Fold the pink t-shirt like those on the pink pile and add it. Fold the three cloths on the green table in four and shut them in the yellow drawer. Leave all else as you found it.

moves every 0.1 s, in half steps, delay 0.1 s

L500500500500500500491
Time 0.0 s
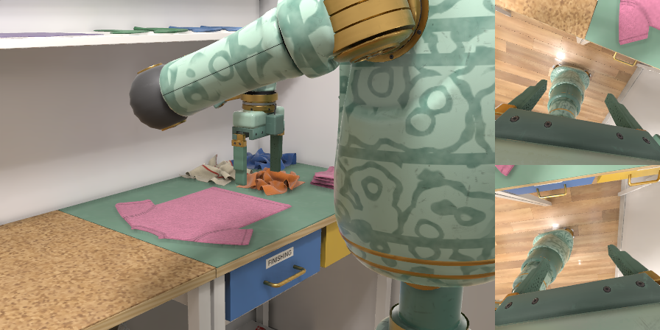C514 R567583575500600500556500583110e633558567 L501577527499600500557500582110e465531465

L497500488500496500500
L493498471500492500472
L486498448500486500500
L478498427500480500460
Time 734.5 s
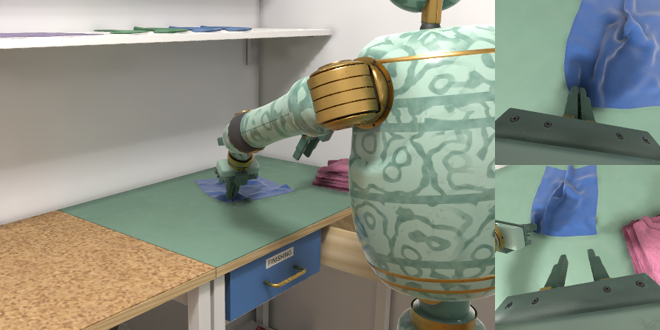C514 R535600662463587534568500573038e624574640 L486627657481587545592500539002e498562562

R486534536
R486536536
R486538534
R487540530500502500500
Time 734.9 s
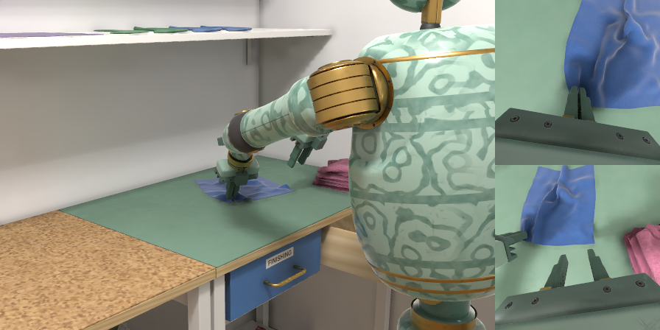C514 R532608671464587534569500573038e621576639 L486627657481587545592500539002e498562562

R486542528500504500500
R488542526500506502500
R487546522500506502500
R488544519500506500500
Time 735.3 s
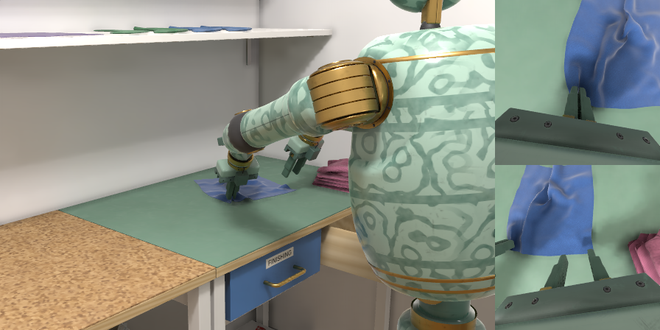C514 R529617677465587535571500571038e617578637 L486627657481587545592500539002e498562562

R491536513
R494526508502502500500
R497514503
R500502500500502502500
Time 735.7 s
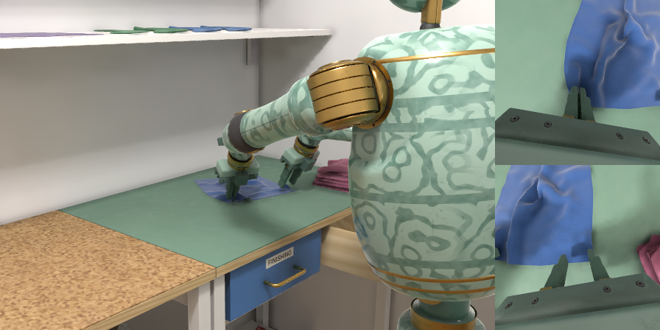C514 R527625680466587536573500569038e613579635 L486627657481587545592500539002e498562562

hold
hold
R500502500500502500500 L502498500
R500504502500504500500 L504498501
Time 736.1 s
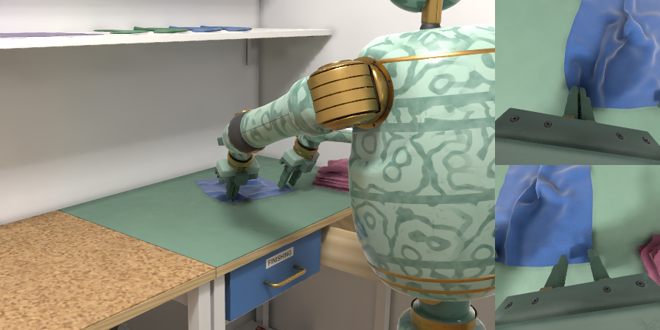C514 R527625680466586537573500568038e614579635 L486627657481587545592500539002e498562562

R500506502502506500500 L509498504
R500508500502506500500 L510498506
R500510498500504500500 L512498505
R500508498 L509500504
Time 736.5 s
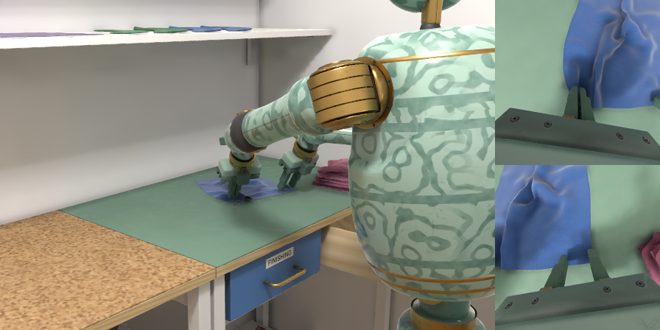C514 R527627680467586538576500565038e613580634 L487626658481587545592500539002e500562563

R500506498 L509500502
R500504500 L506498501
L504498501
hold
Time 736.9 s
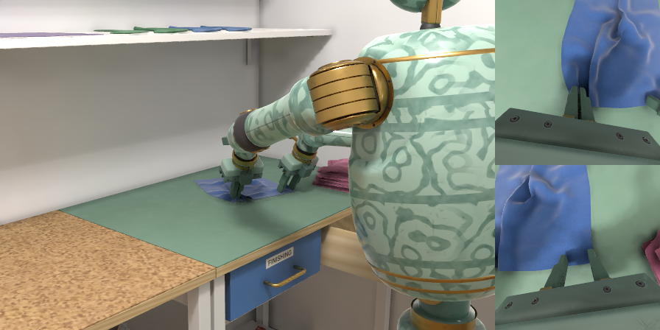C514 R527628680467586538576500565038e612580634 L489626659481587545592500539002e501562564

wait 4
R502502500
R502504500
R502506500
hold
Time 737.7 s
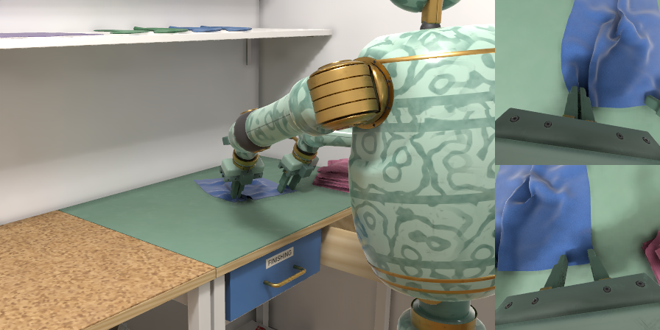C514 R527628680467586539576500565038e613580634 L489626659481587546592500539002e501562564

hold
R500506500500502498497
hold
R502506500500500498500
hold
R502506500500500498496
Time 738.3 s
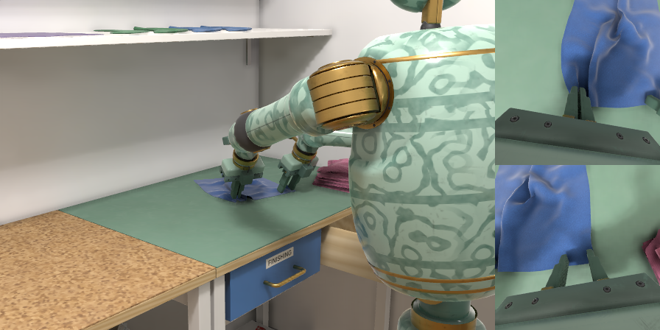C514 R527628680468586539576500564036e612580634 L489626659481587546592500539002e501562564

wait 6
R502508500
hold
R502506500
hold
hold
hold
hold
R502508500
hold
R502506500
hold
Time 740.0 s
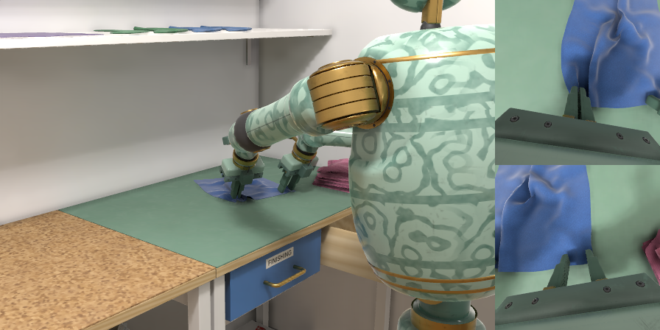C514 R527628680468586539576500564032e612580634 L489626659481587546592500539002e501562564

hold
hold
R502508500
hold
R502506500
hold
hold
R502508500
hold
R502506500
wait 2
R502508500
hold
R502506500
hold
R502508500
hold
R502506500
hold
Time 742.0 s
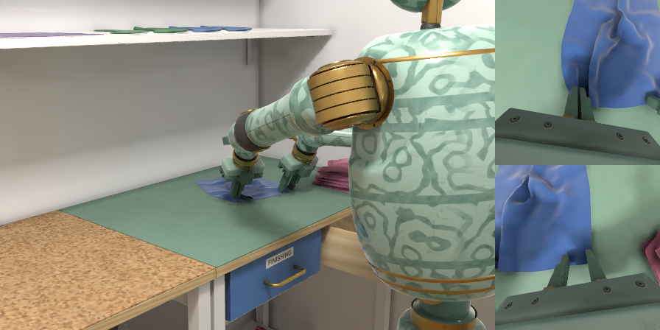C514 R527628680468586539576500564032e612580634 L489626659481587546592500539002e501562564

hold
R502508500
hold
hold
R502506500
hold
hold
R502508500
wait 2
R502506500
hold
R502508500500500500495
hold
R502506500
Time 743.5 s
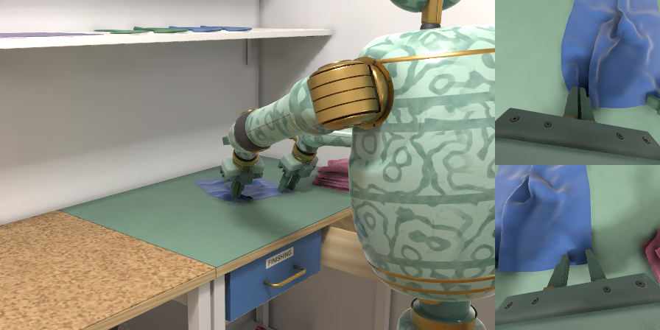C514 R527628680467586539576500564027e612580634 L489626659481587546592500539002e501562564

hold
R502508500500500498496
hold
R502506500
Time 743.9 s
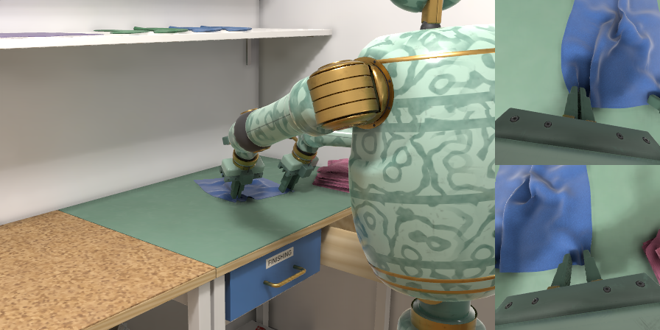C514 R527628680467586539576500564023e612580634 L489626659481587546592500539002e501562564

hold
hold
R502508500
hold
R502506500
hold
hold
R502508500
hold
hold
R502506500
hold
hold
R502508500
hold
R502506500
hold
R502508500
hold
R502506500
hold
hold
R502508500
hold
R502506500
hold
R502508500
hold
R502506500
hold
hold
R502508500
hold
hold
R502506500
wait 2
R502508500
hold
R502506500
hold
